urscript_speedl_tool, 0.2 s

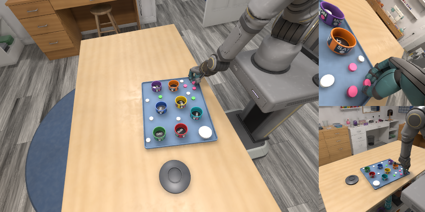R 138 589 569, 0 100 -1, -44 0 90, 14, tips 13 26 104, 20 52 105, 5 52 105. Base. Camera 606, -5 81 59, 100 6 0

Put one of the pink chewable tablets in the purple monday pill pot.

speedl(in_tool([0.015, 0.005, -0.027, 0.00, 0.00, 0.00]), a=5)
rq_move(221)
set_thumb([0.000, 0.000, 0.000])
set_index([0.000, 0.000, 0.000])
set_middle([0.000, 0.000, 0.000])
set_base([0.000, 0.000, 0.00])
